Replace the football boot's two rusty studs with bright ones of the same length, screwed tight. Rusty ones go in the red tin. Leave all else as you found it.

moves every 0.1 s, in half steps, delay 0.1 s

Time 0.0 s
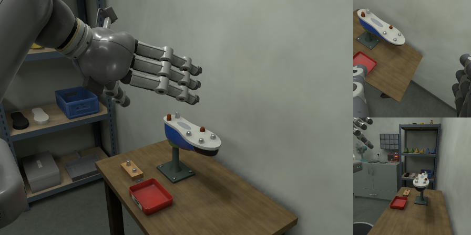C524 R488547391560563550580463452152t500408676i530590678m500590678r470590678e425566283

hold
Ri500503499r500503499
Ri500513494r500513494
Ri500520490r500520490
Ri500527483r500527483
Ri500521485r500521485
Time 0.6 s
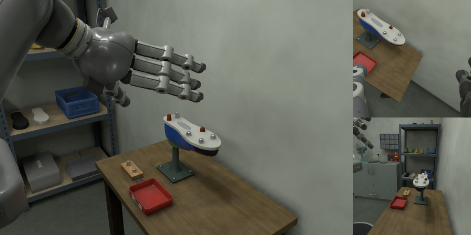C524 R488547391559563550580463452152t500408676i530606671m500590678r470606671e425566283

Ri500513490r500513490
Ri500507494r500507494
hold
Rt500501500m500499500
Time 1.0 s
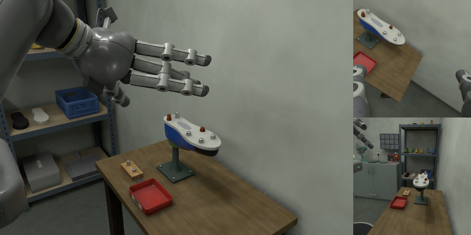C524 R488547391559563550580463452152t500407676i530624657m500590678r470624657e425566283

Rt500509500m500491500
Rt500512500m500488500
Rt500511499m500489499
Rt500509499m500490499
Rt500507500m500489500
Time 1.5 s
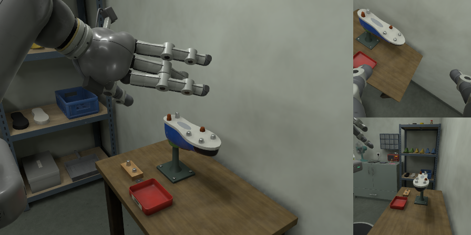C524 R488547391559563550580463452136t500419676i530625657m500578678r470625657e425566283

Rt500507500m500488500
Rt500507500m500488500
Rt500507500m500488500
Rt500508500m500488500
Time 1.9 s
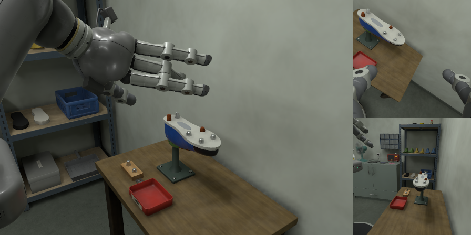C524 R488547391559563550580463452113t500427676i530625657m500564678r470625657e425566283

Rt500508499m500488500
Rt500509499m500488496
R499500502t500509500m500488491
R501500504t500510500m500487484
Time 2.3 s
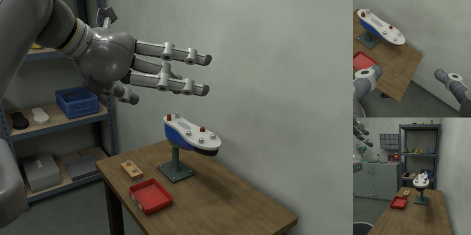C524 R488547391559563550580463452085t500437676i530625657m500546676r470625657e425566283

R504502509t500510500m500488486
R504502514499502502500t500510500m500489492e508482502
R506502516t500511493m500490497e508478502
R507504521498500501500t500512489m500494500e508476500
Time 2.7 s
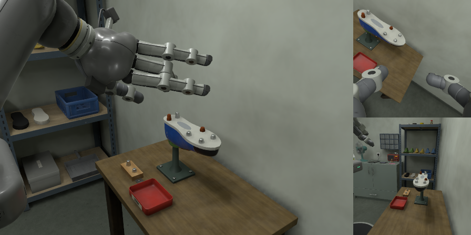C524 R489547393559563550580463452061t500447676i530625657m500532661r470625657e426564283

R510506524t500512485m500495500e512470508
R511504528498500499500t500513488m500496500e513470506
R508506531498500499500t500510492e516464511
R509508536498502501500t500507497e520458512
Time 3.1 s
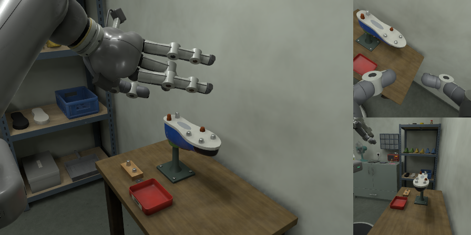C524 R491549398559565549580463452037t500464661i530625657m500524660r470625657e429558284

R510510538498502501500t500505500m500499500e521456514
R509512540496500501500t500505501e521456514
R509512542t500503500m500498499e519450520
R508516546498502499500t500506498i500496504m500493497r500496504e521448523
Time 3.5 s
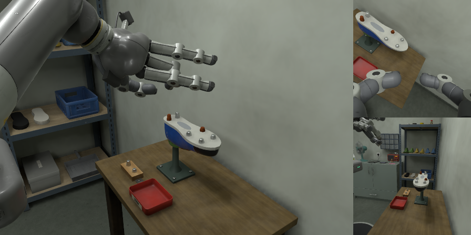C524 R493551406559566546580462453028t500471658i530625657m500522660r470625657e434548287

R507518548496502501500t500503500i500500501m500500501r500500501e522442525
R509518548t500504499i500497502m500495498r500497502e521442529
R507520548496500499500t500500501i500501499m500503501r500501499e518442530
R505522547i500503497m500503501r500503497e515442534
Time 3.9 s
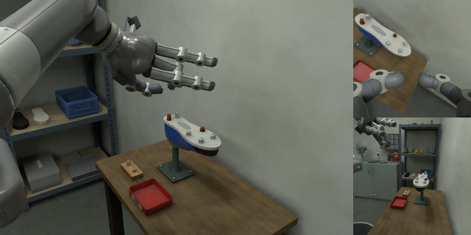C524 R495555417559568544579462453020t500476657i530623659m500519659r470623659e438535293

R505524547498502499500i500505496r500505496e515440535
R505526547496502499500i500505496r500505496e515436542
R503526547i500503498r500503498e511438543
R502526544496500499500e510440546
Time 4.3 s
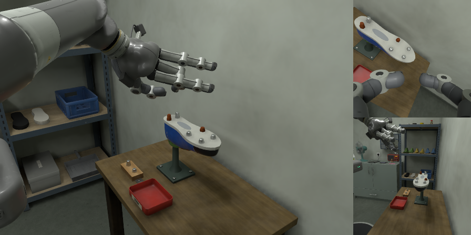C524 R496561429560569540579459453023t500476658i530625657m500522660r470625657e443517304

R503528540496502499500e507440548
R504528538499502498500e502440551
R502526536499502498500e498440551
R501526532497502497500e495440553
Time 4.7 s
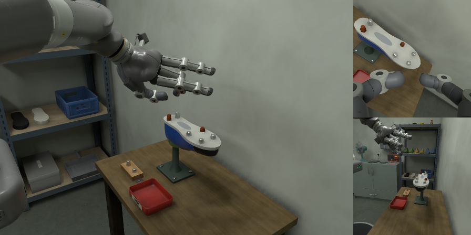C524 R497566437561570538578458453023t500475658i530625657m500522660r470625657e444507313

R502526530e491444554
R502524528499502498500e489446555
R504522524499502498500e486450556
R502522523499500498500e484452556
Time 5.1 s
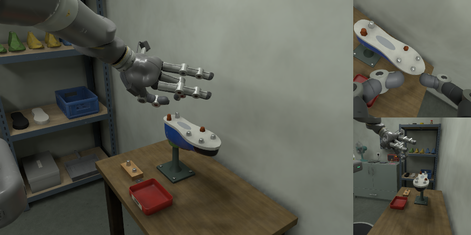C524 R498573444563569536576455453023t500475658i530625657m500522660r470625657e441491328

R503518520499502498500e480454555
R504516516499502498500e478458554
R504514514499502498500e475462551
R505510512499502496500e473464551
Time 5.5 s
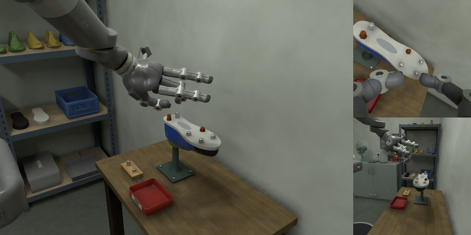C524 R498576448565568534574453452023t500475658i530625657m500522660r470625657e438484338

R504508509e472466548
R504506507499502498500e470470546
R504504507501502498500e471474544
R504502507501502496500e470476541
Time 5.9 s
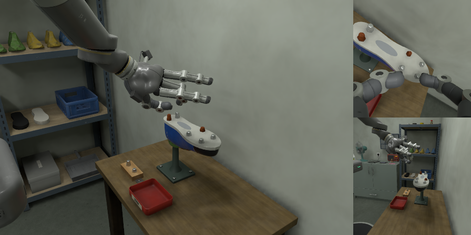C524 R500579450567567533572451451023t500475658i530625657m500522660r470625657e430475351

R505500505e471478537
R505498504501502498500e472482534
R505496504501502498500e474484532
Re475486528
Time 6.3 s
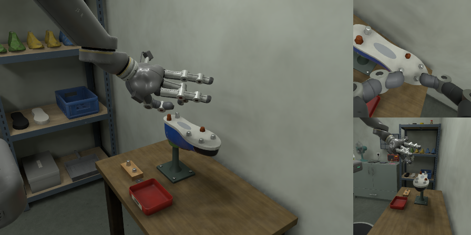C524 R501579451569565532571450450023t500475658i530625657m500522660r470625657e425472357

R503498503501500498500e476488526
R503496503501500496500e479490523
Re482492518
R502496501501502498500
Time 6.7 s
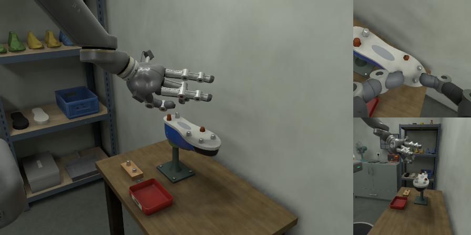C524 R502578452570563532569449450023t500475658i530625657m500522660r470625657e419469364

Re488496511
R502498501
R500498500
hold
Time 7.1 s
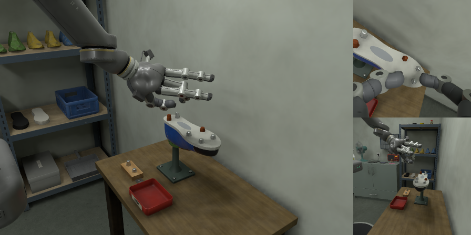C524 R502577452571563532569448449023t500475658i530625657m500522660r470625657e418468365

hold
hold
R505506504515516515500
R515512506531536530500
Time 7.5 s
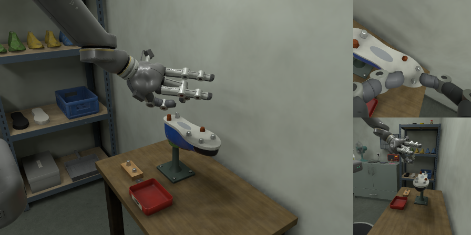C524 R502577452571563532569448449023t500475658i530625657m500522660r470625657e418468365

R521518508539548538500
R522520510539554544500
R522518510536558548500
R522518510533560551500
